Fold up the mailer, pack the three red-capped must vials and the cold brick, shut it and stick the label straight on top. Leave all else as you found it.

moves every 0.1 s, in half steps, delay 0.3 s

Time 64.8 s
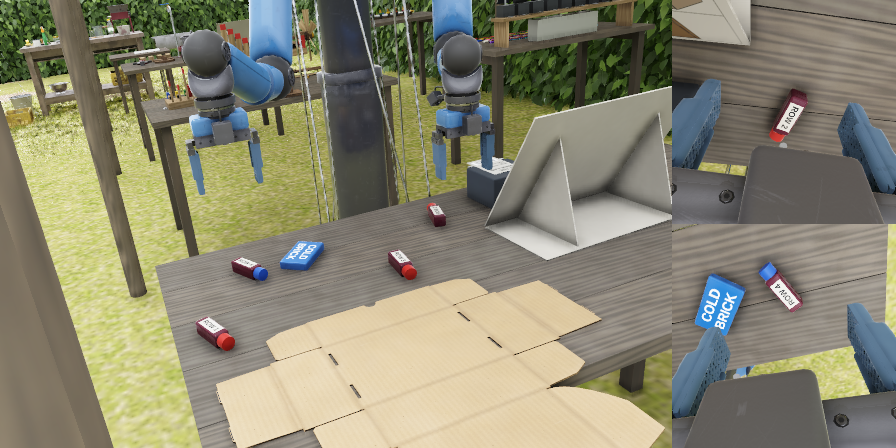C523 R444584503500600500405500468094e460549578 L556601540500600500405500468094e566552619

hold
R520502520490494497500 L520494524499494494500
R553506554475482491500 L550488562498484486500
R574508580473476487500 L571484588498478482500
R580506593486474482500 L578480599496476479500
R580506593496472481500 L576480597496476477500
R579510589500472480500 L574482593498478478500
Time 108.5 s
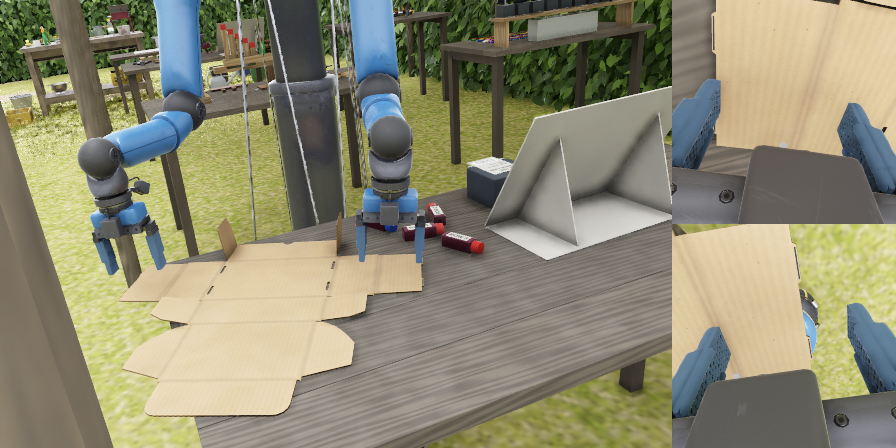C523 R388626514507600499401507511094e404565592 L513626500493600501401493511094e517565579

R549500437 L445500432
R558500426 L433498416
R559502424 L433500416
R561500424 L434500418
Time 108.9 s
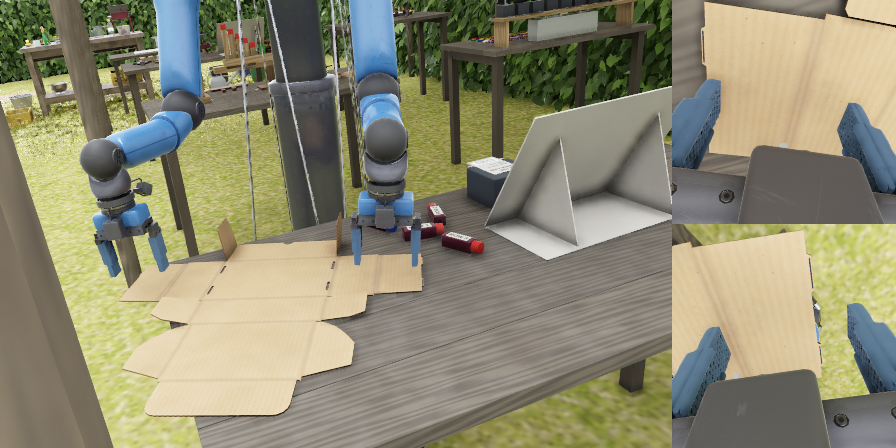C523 R393626507507600499401507511094e405563586 L507626493493600501401493511094e516563571

R560498428500498500500 L439496427498498500500
R558498430 L462494458
R553498433 L487496489498500502500
R535496459
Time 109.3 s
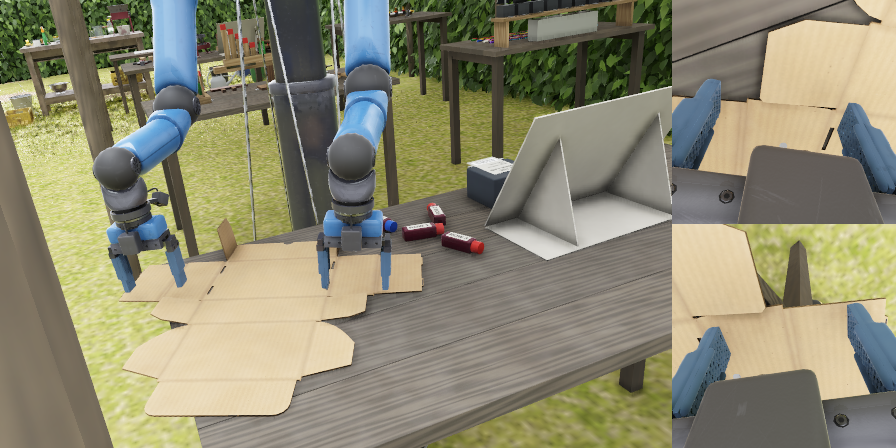C523 R406626491507600500401507511094e407557570 L493626475494600501401494511094e509554552

hold
hold
R498500502 L500500502
hold
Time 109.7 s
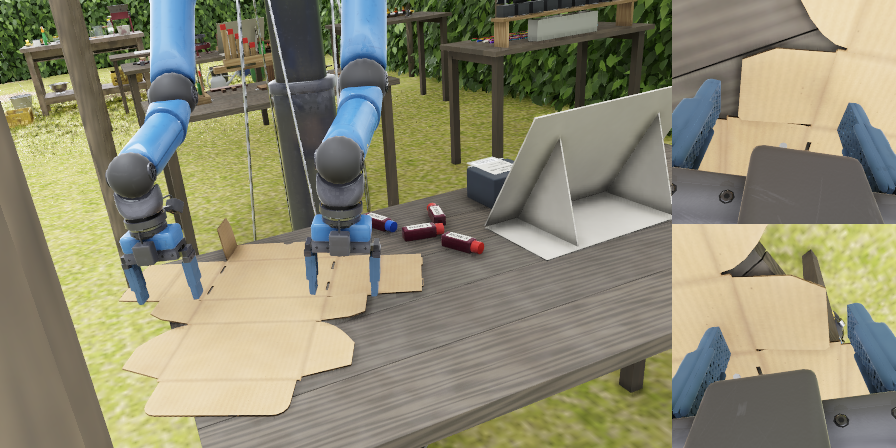C523 R414626481507600500401507511094e410551560 L492626473493600501401493511094e509553550

R500502500 L500502500
R504514498500500502500 L498516500500500498500
R506528499500500504500 L494530499500500496500
R508532499500500504500 L492534499500500496500
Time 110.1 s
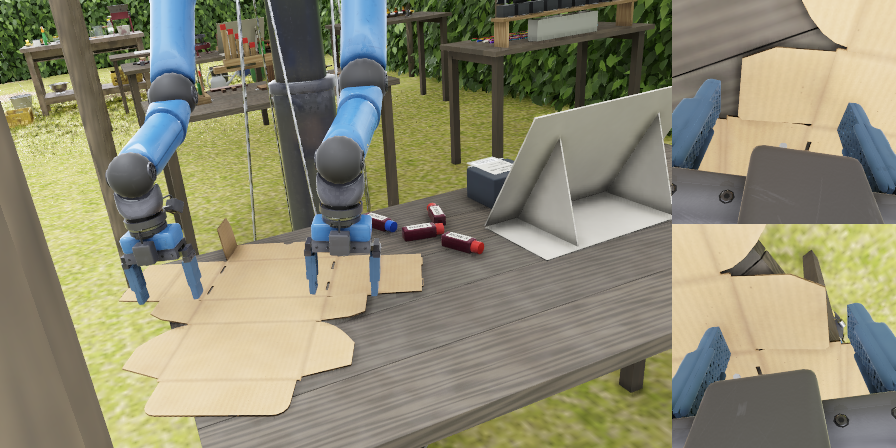C523 R413626482507600500401507511094e410551560 L491626473493600501401493511094e509553550

R508528499500500504500 L492530499498500496500
R510516499 L490520501
R512504499 L486506502
R512500499 L486500502500500500500
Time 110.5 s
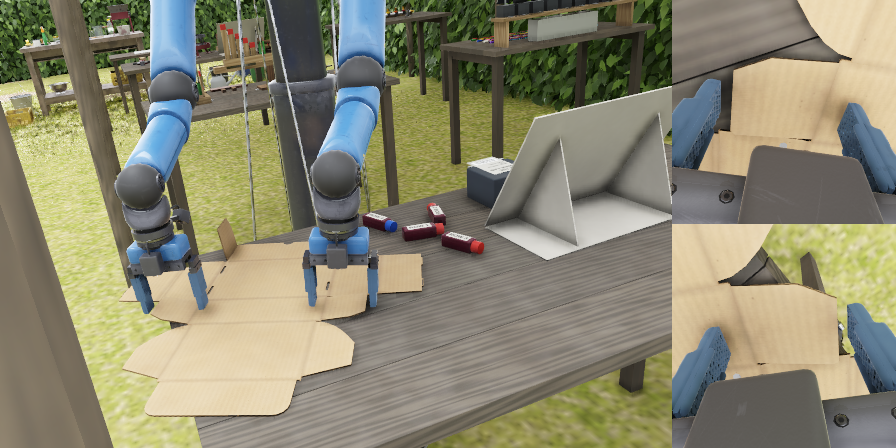C523 R415633481504600500401504511094e411549557 L490633473496600501401496511094e507551548

R508498499 L490500503
R508498499500500498500 L490496501502500504500
R508496499501500492500 L490492501501500508500
R510482499499500476500 L490478501501500524500
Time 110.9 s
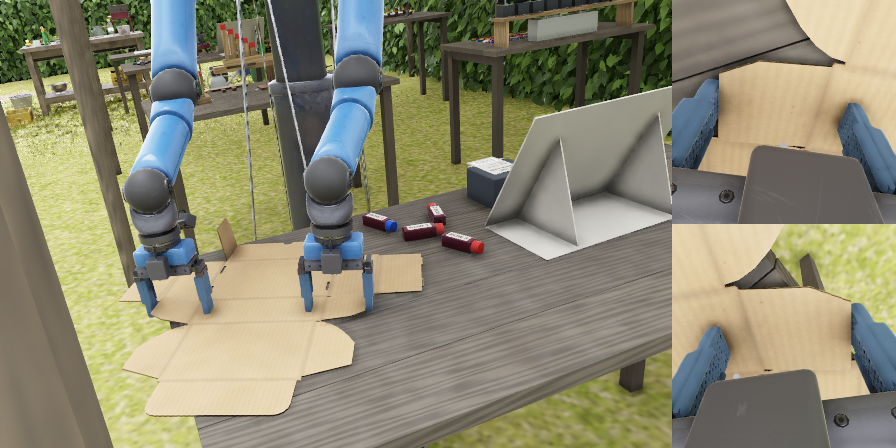C523 R417633481503600499401503511094e412548557 L488634473498600500401498510094e506550547

R510468501496498459500 L490466501504502541500
R510460501495500451500 L490458501505502549500
R510458501493500449500 L490456501507500551500
R514458500495500457500 L486456502505500545500
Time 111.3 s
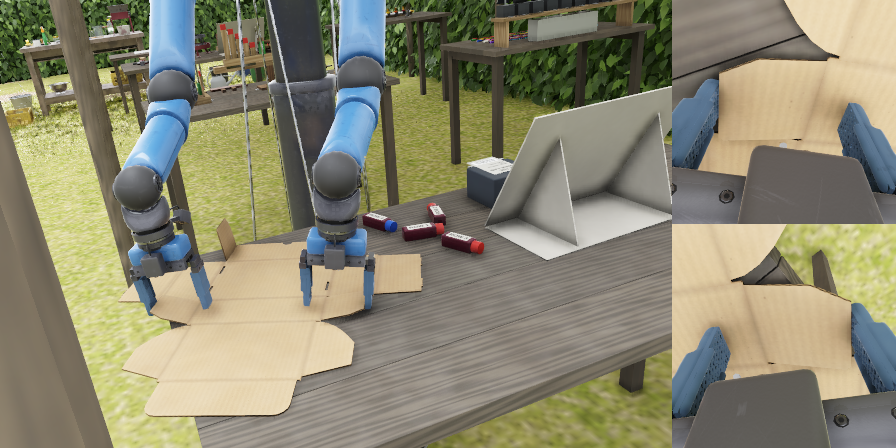C523 R417630481518598498402518510094e409550559 L488630473482598502402482510094e510552549

R516458498497500468500 L482456502503500532500
R522460498498500480500 L475460503502500520500
R528464497499500490500 L472464503
R538470498500500500500 L463468506500500500500
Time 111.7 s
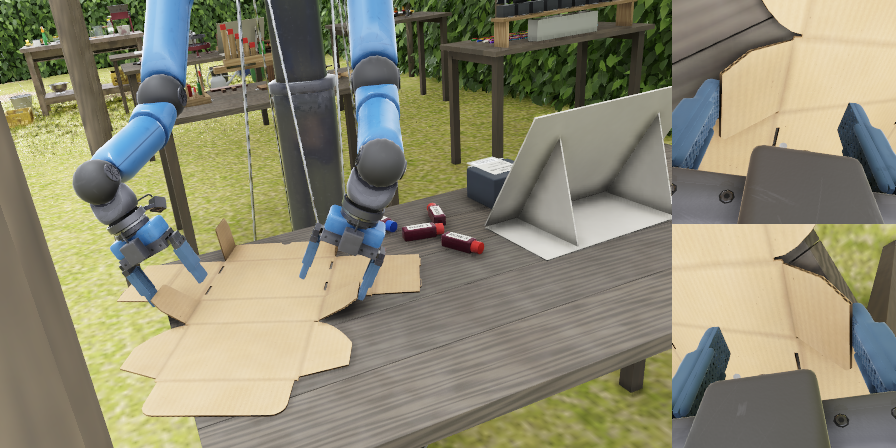C523 R420620481547588495413547510094e403551561 L485620474453588505412453509094e516552549

R545476497499500506500 L457476507501500494500
R549484495501500508500 L453486507499500492500
R547492495501500508481 L451492505499500492481
R539500494501500508500 L459502504499500492500
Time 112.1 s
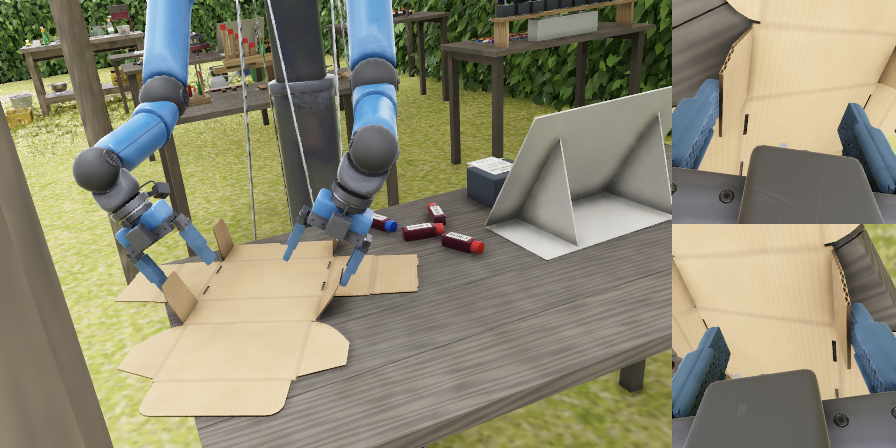C523 R427614480549587495413549509094e406552562 L478614474452587505413452509094e513553550

R530508497501500508461 L470508503499500494461
R520512498 L482514502
R512516499498500498460 L488516503500500502463
R506522501499500490500 L494520501501500508500
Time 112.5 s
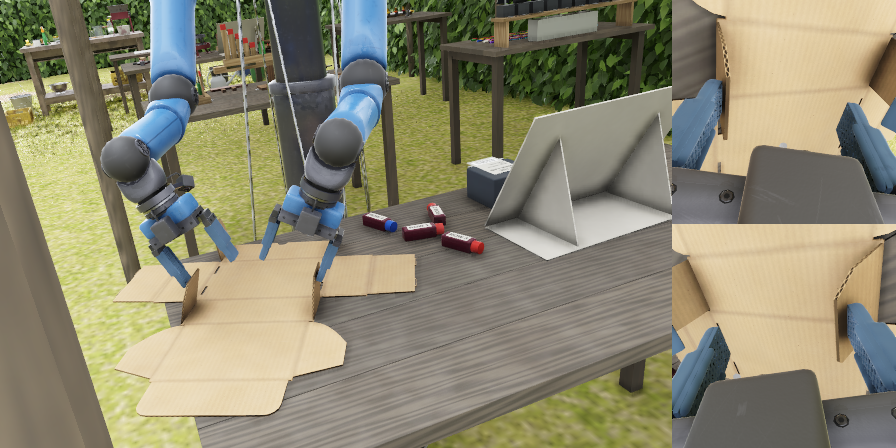C523 R436614479543590496410543510080e411551561 L469614475457590504410457509077e508553551

R504528500500500486500 L494526501502500514500
R504532500498500484500 L494534499502500516500
R506536499498500484500 L492538501500500516500
R510536499498500486500 L492534501500500514500
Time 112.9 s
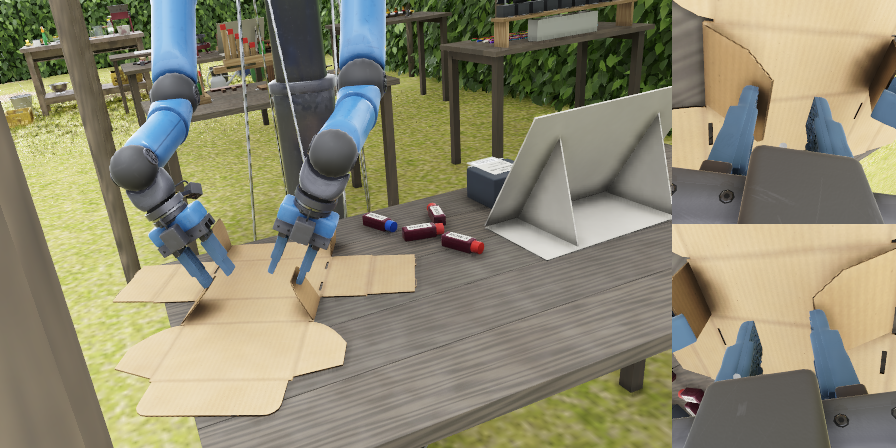C523 R438619479548588495413548510040e410550560 L467618476453588505413452509040e508552550

R510530499499500490500 L490530501501500510500
R510524499 L492526501
R506516499 L494516501
R500484500501500508500 L500482500499500492500
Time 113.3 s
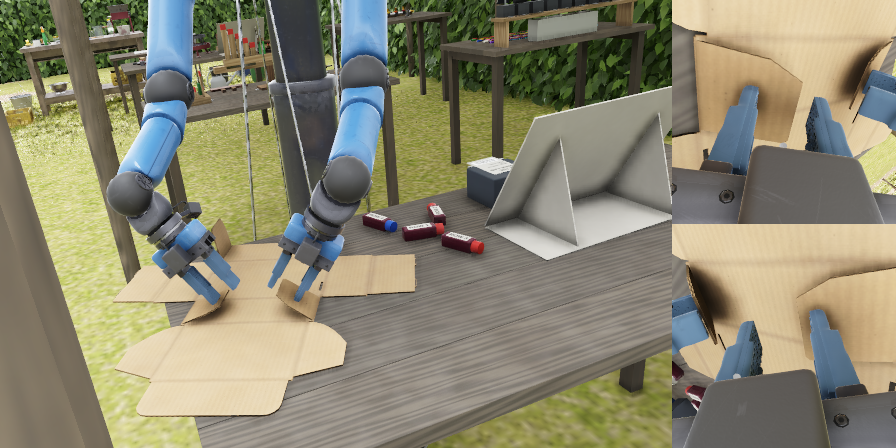C523 R440626478557582494418557509040e409548556 L465626476444582506418443509040e509550546

R494452501502500516500 L506446499500500484500
R488430503502500522500 L514430500498500480500
R464426514501500528500 L538426504497500474500
R439432526503500532500 L565432513497500468500
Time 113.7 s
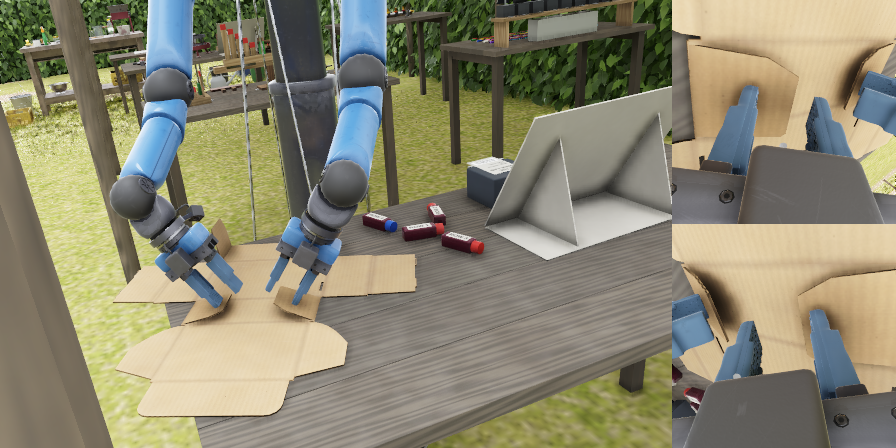C523 R440623478552585495415552509040e410549558 L465623476448585506415448509040e508551548

R421468544505500531500 L588468528497500470500
R411508563503500525540 L600510541497500474540
R410534573504500521540 L603534551498500478540
R409540575502500518540 L601540553500500482540
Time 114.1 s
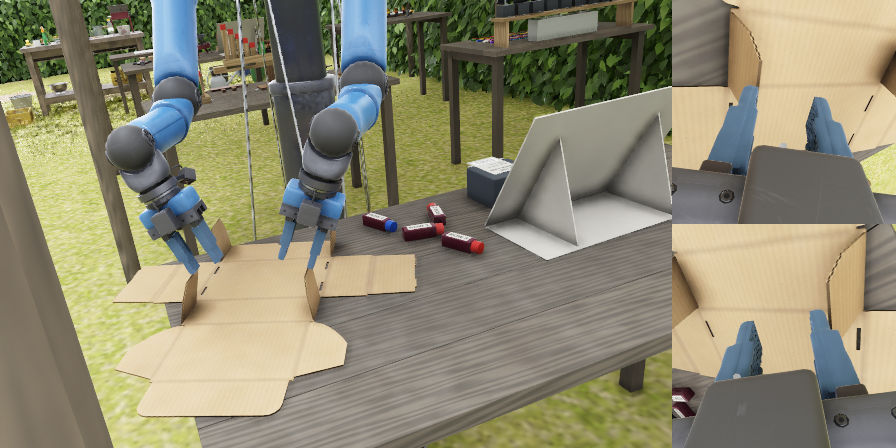C523 R428610484532595496406532510040e410554566 L478610478468595503406467510040e510556555

R412542573502500518540 L601542555500500484540
R414542573502500518531 L601542555498500482540
R414542573502500518500 L601542553498500482540
R418540570502500516500 L595540551498500484500
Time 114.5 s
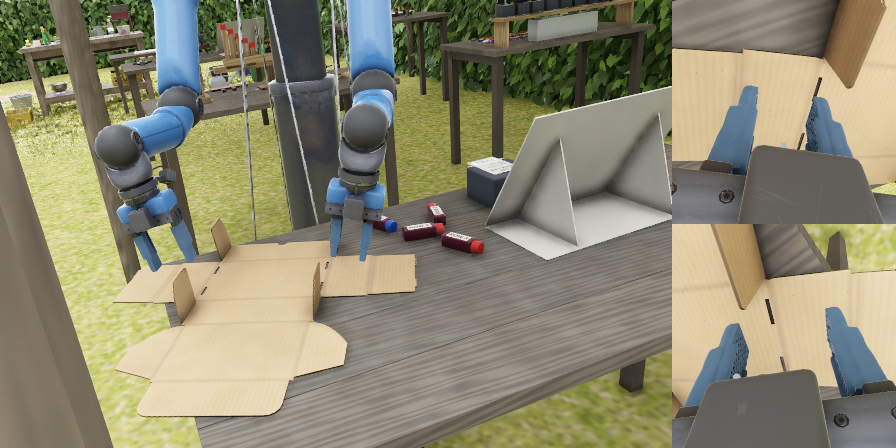C523 R409618499518598498402519511077e407562580 L500618490481598502402481510054e515562568

R449524545503500510500 L559526533499500488500
R482508516 L521510512
hold
hold
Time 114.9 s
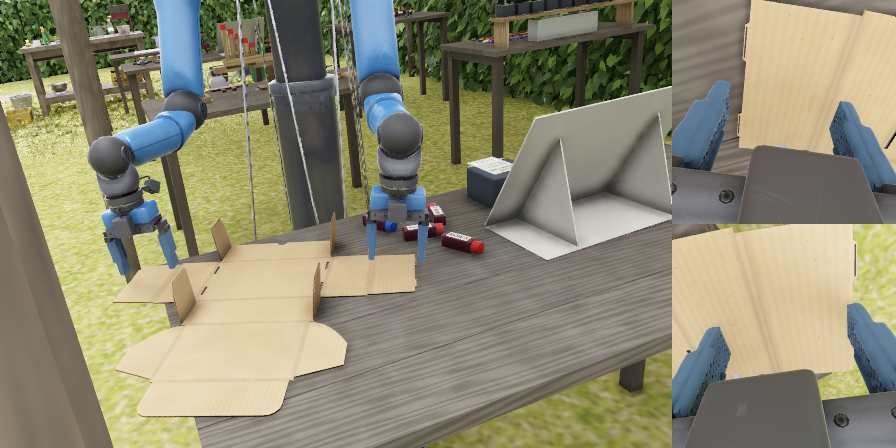C523 R393626513508600499401508511094e406565592 L518626500492600501401492510082e518565579

hold
L500498500
hold
hold
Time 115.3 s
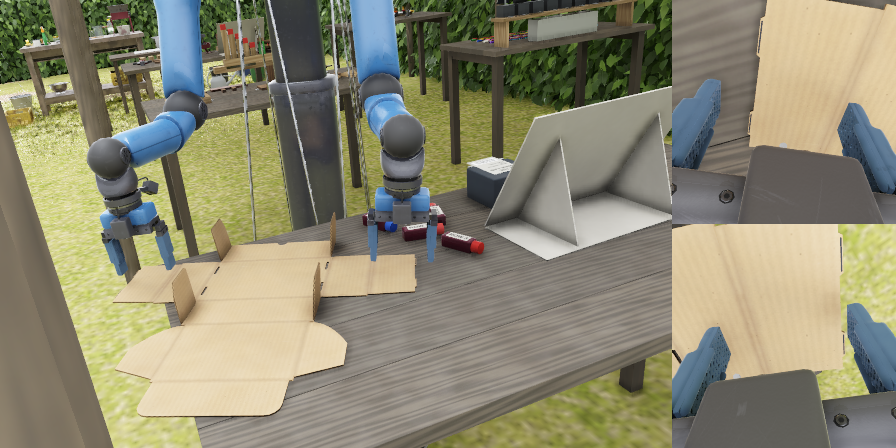C523 R393626513507600500401507511094e406565592 L519626500493600501401493510094e518565579

R500500500
hold
hold
R490508501500498502500 L490506503
R482516500 L479514504
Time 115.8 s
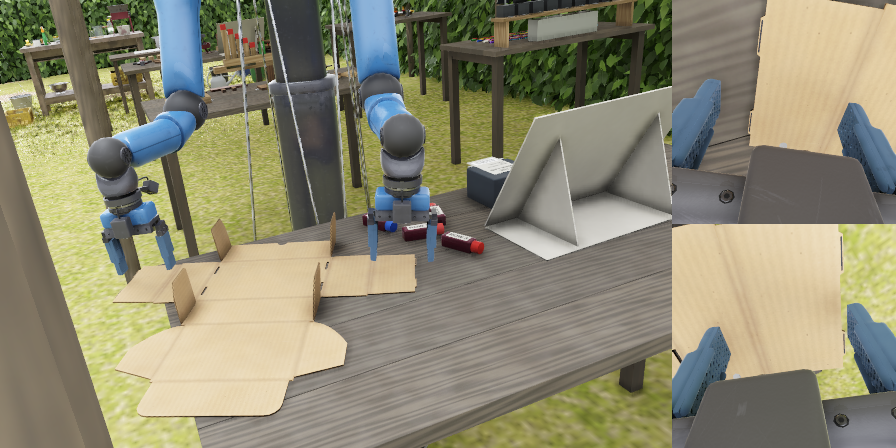C523 R393626513507600499401507511094e406565592 L519626500493600501401493511094e518565579

R488522501500500502500 L479522504500500498500
R498524500500500504500 L486526502
R504526500 L490528501498500496500
R508524499500500504500 L492526501498500496500
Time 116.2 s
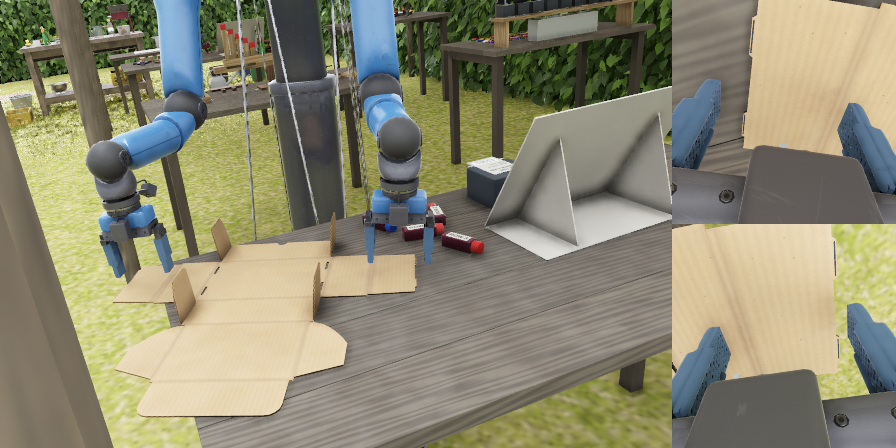C523 R390629513506600499401506510094e405565591 L516628500494600501401493511094e518565579

R512514499 L490516503
R514502500 L486504500
R512502499 L486502500
R508500499 L488502501
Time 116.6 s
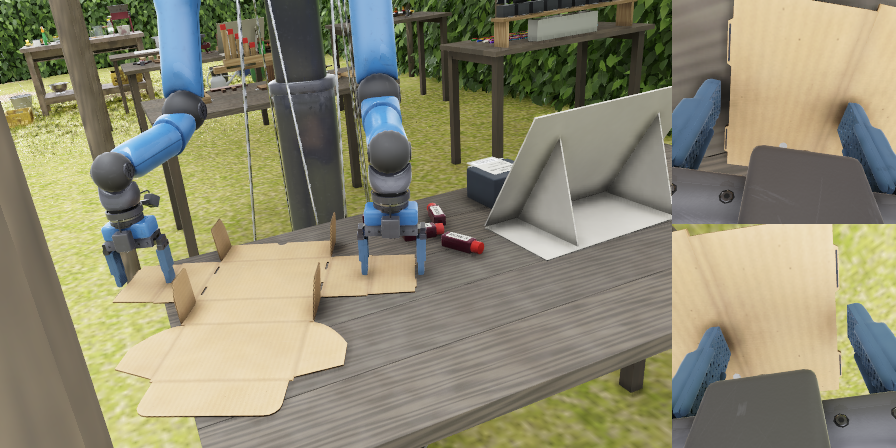C523 R391634513503600499401503510093e406565591 L514634501497600500401497510094e517565580

R508498499500500498500 L490498501
R508492499501500492500 L490490501501500508500
R510476499499498476500 L490474501503500525500
R512462499496498459500 L490462501503500543500
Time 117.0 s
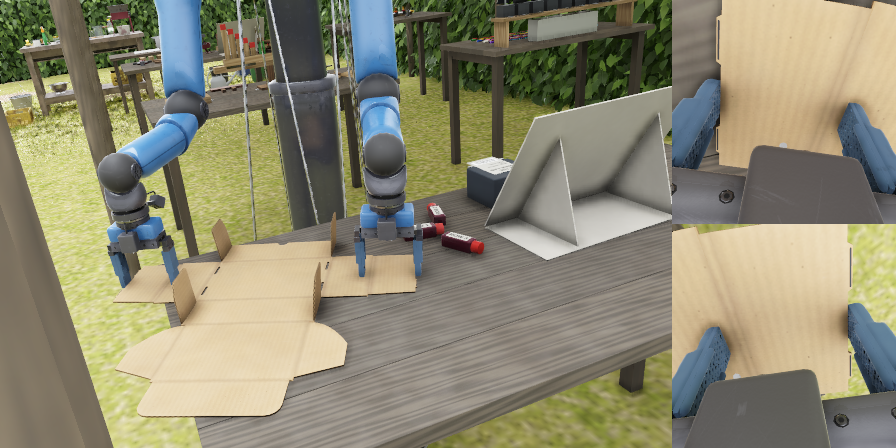C523 R393634513503600499401503510094e406565591 L512634501497600500401497510094e517565580

R514456500495500449500 L486456502505500551500
R518454500496500447500 L482454502506500553500
R524454499495498453500 L477454504505502547500
R530458499496498463500 L469456505504502537500
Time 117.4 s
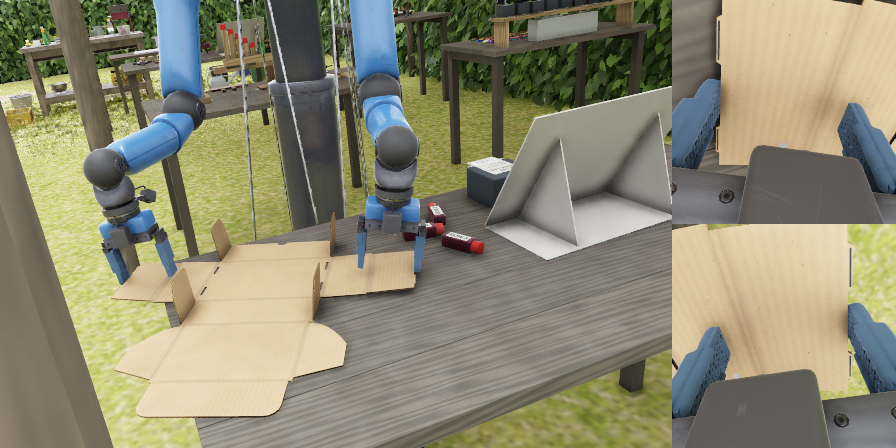C523 R393628513521598498403521510094e403564590 L512628501478598502403478510094e519565578

R534462498499500476500 L463460504503500525500
R537462496499500488500 L461462504
R547466497500500496500 L453466507500500504500
R553472498500500502500 L447472508500500500500
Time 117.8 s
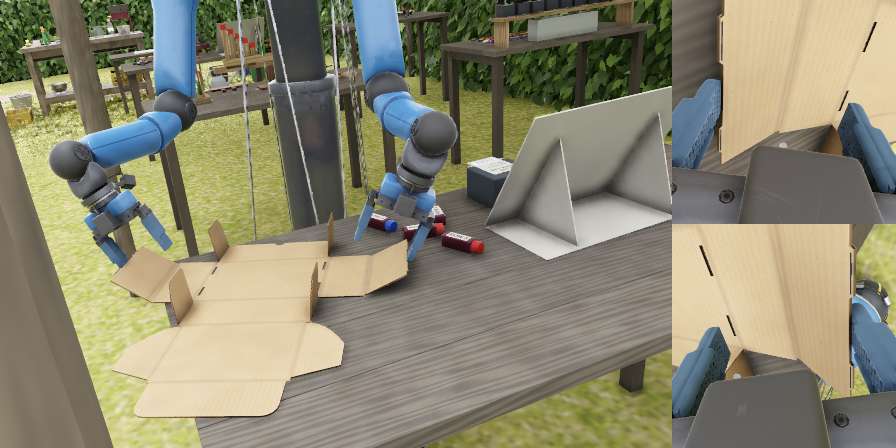C523 R397618512547588495412547509094e400564589 L509618501453588505412453509094e522564577

R555484496499498506500 L443482508500500496500
R555494494501500506481 L441494508501502494481
R547504495501500506500 L449506507501502494500
R537512496501500508461 L459516506498500496461
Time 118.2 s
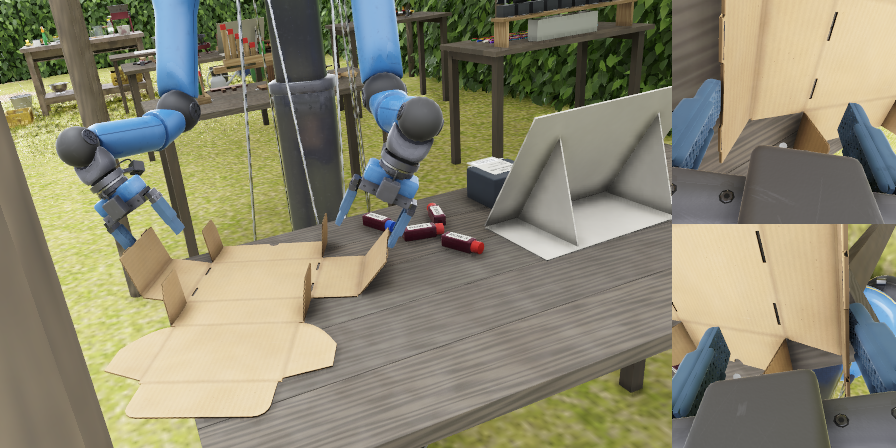C523 R406611512547588495412547509094e404565591 L500611502453588504412453508094e519565579

R525518497501500508500 L471522505498500496500
R514520498501500506460 L479526504501502494469
R508522499500500504464 L486530502
R492522497498500504500 L502530498500500498500
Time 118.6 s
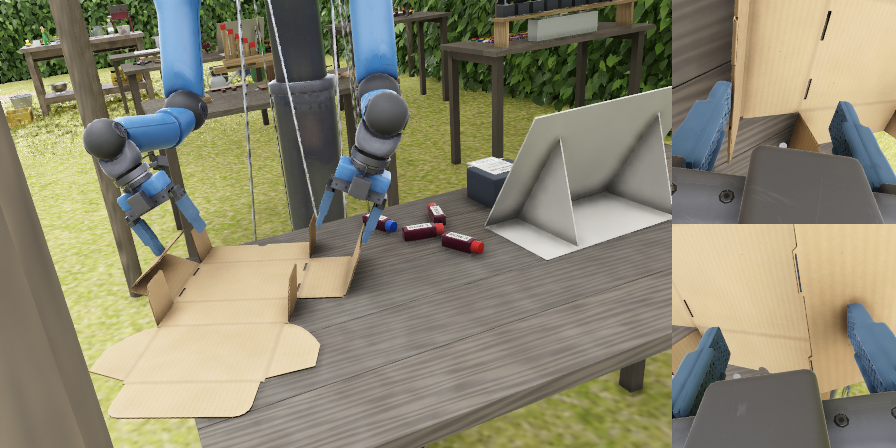C523 R415613511541591496409541509083e406565591 L491612503459591503409459509064e517565580

R430516498494502517500 L568518483490496485500
R375512501489504527480 L622512473482494476480
R403518502483506506500 L594516482482494498500
R458526501482506482474 L541524496485494523473
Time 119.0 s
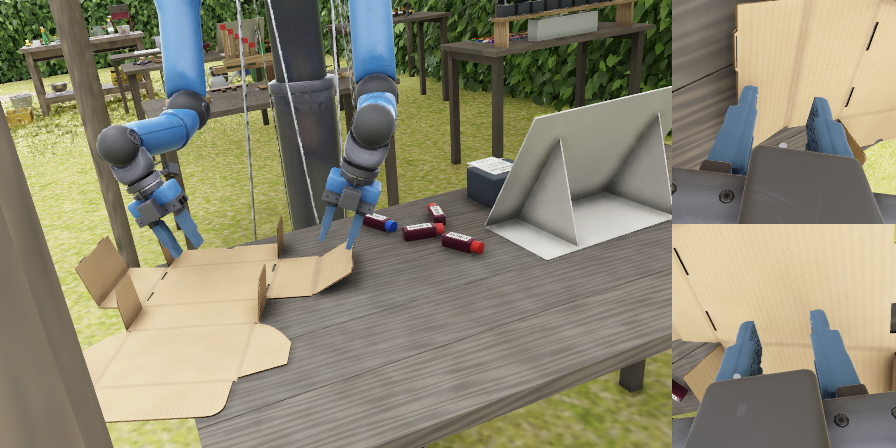C523 R414618510536593495407536509040e406565592 L491618502464593503407464510041e517566581

R488518503488504481500 L512520501492496521500
hold
R500500498
hold
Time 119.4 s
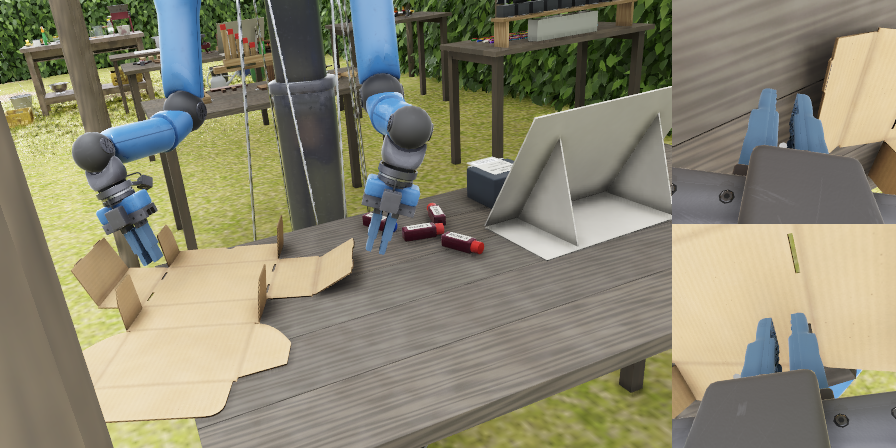C523 R397622511536592483408538509000e404566596 L507622499461592491408462509000e519566584

R500500500
hold
hold
hold
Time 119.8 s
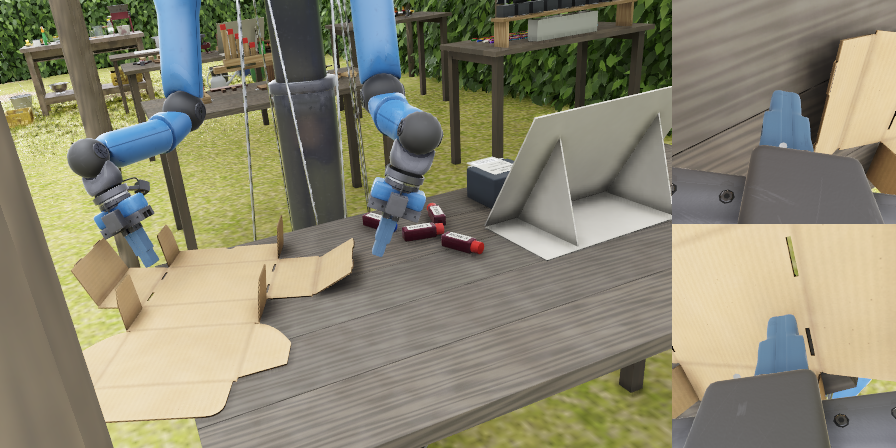C523 R397622510537591482408539509000e404566596 L507622499460591490408461509000e519566584

R480466500500500504500 L465498510506500497540
R458434497499498510500 L431498523515500494540
R432438497498498514500 L418496529517500492540
R412458497498496518540 L425496526515500494540
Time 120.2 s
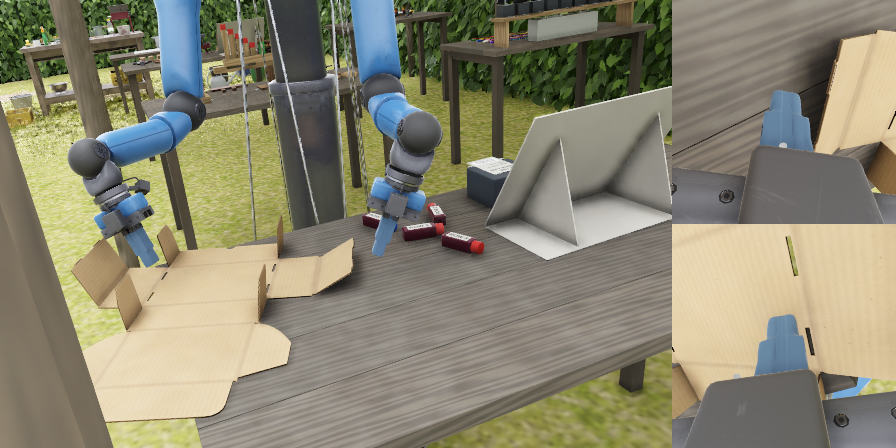C523 R397621511537591483408539509000e404566595 L507622499461591490408461509000e519566584

R402466497498496520540 L454498517511500495540
R408470496500496520540 L485500506504500498540
R444482496501498512540 L500498500500500502540
R482494498500498504532 L502498498500500502540
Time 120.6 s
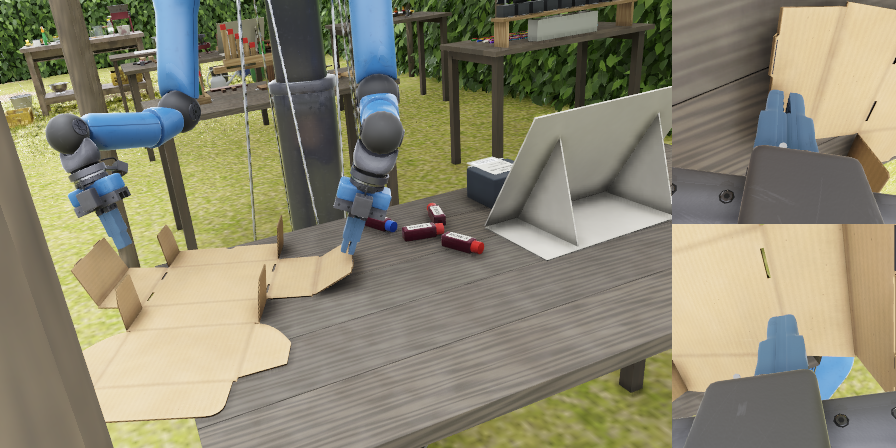C523 R381609510526595481404528506000e399564591 L490622505466594501406466505018e516566584

L500500500500500500540
hold
hold
hold
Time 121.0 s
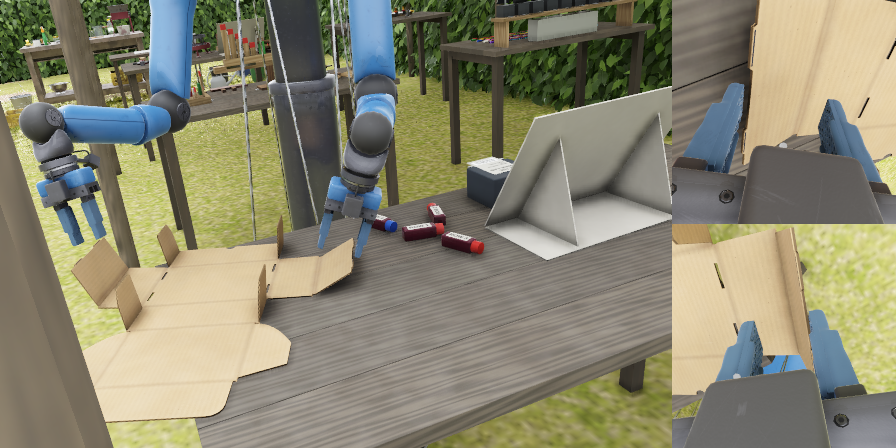C523 R371606509520596482402521504050e397563589 L490621505466594502406466504075e516566584

R490514499500500484500 L481506504499500508500
R482530498499500468500 L465512508500498516500
R488542499499500472500 L473508507
R504548498500498486470 L490502503
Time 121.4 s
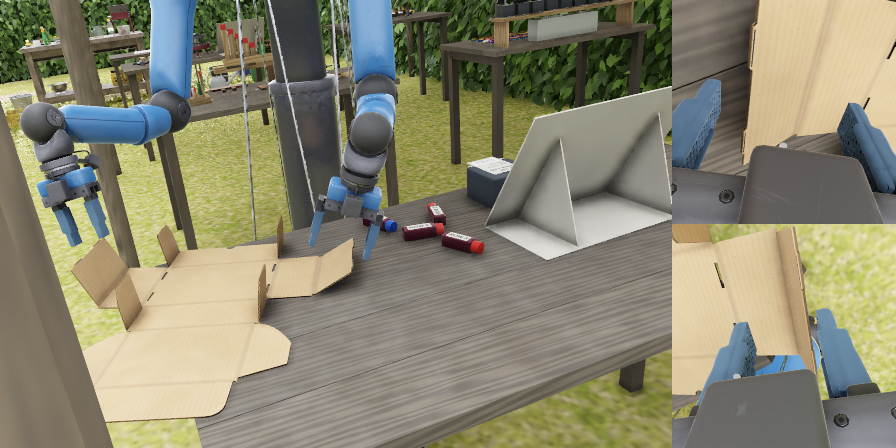C523 R371607509521596482403522504050e396563588 L489622505465594502406465504094e516566584

R516548500
R520542500500500500460
R514526502500500500460
R504508500500500500463
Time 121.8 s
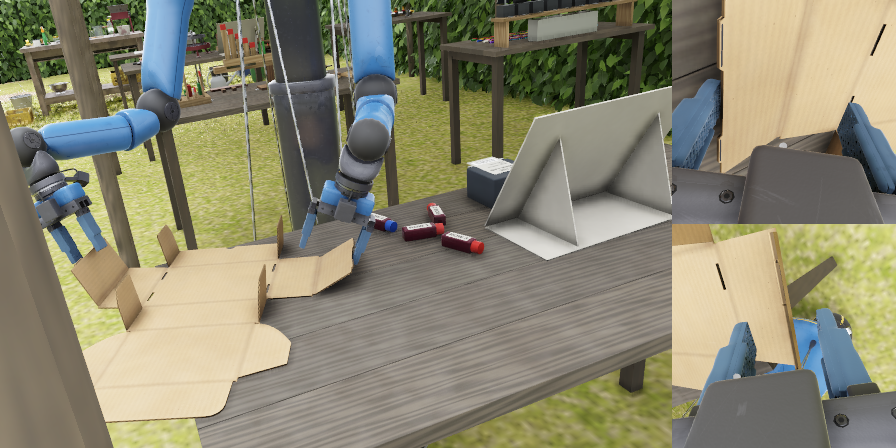C523 R369616509537591482408539503050e392562586 L484623506460591502409460504094e516566585

hold
R498500500
hold
R502500500 L500496500500500502500
